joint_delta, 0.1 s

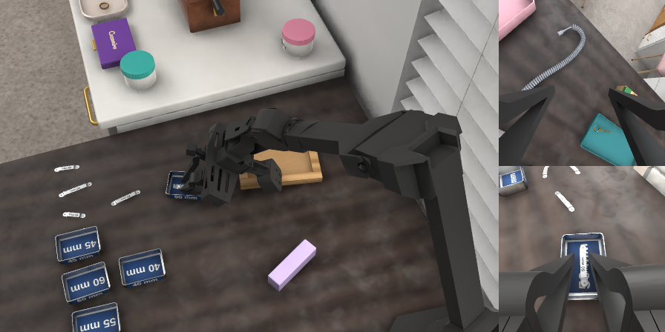R joints 27 28 102 57 35 88, 468 -151 12, 16 62 -77, 97 -26 -1, 17. L joints -29 -27 137 18 44 -176, 335 572 140, 50 3 -87, 60 -73 32, 66. Camera -125 -153 883, 57 -10 -81, -20 -98 -2

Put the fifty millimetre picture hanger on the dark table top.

R500501500508498493501
